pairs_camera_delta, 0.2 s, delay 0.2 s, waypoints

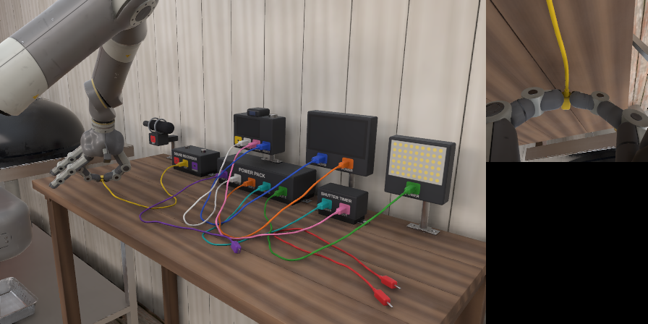R -412 52 1182, -20 83 53, -92 2 -39, 7, tips 0 -16 157, 30 126 155, 0 13 159, -30 126 156. Base. Camera 392, 0 -97 -25

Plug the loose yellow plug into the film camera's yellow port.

position x=+14 y=-75 z=-1 rotation rx=+1.4 ry=+9.2 rz=-1.0 grip=-7 thumb thumb_x=+0 thumb_y=+12 thumb_z=-6 index index_x=+0 index_y=+0 index_z=+0 middle middle_x=+0 middle_y=-18 middle_z=-10 ring ring_x=+0 ring_y=+0 ring_z=+0 | base forward=+0 left=+0 turn_left=+0.0
